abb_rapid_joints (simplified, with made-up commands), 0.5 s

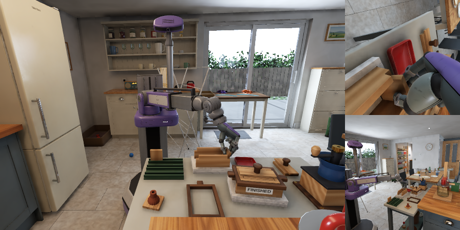R joints -29 95 168 8 -62 -75, 703 370 74, 50 -26 -82, 2 96 -29, 8, tips 14 36 122, 23 60 122, 5 58 123, -8 28 64, -17 31 56. Torso joints 579. Base. Camera 1366 70 458, -96 8 -28, 9 100 -2
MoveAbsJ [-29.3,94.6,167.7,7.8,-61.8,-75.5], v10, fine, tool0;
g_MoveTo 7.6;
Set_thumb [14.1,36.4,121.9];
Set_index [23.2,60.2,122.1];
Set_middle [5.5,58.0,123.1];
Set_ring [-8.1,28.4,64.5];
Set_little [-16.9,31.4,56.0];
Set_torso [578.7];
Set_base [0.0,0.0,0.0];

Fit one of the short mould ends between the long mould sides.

MoveAbsJ [-24.9,92.5,134.3,23.0,-53.6,-82.5], v300, fine, tool0;
g_MoveTo 0.0;
Set_thumb [12.9,47.7,117.8];
Set_index [22.4,56.5,121.5];
Set_middle [5.2,48.1,118.4];
Set_ring [-8.2,28.5,63.1];
Set_little [-16.5,31.1,57.5];
Set_base [0.0,-0.1,0.0];
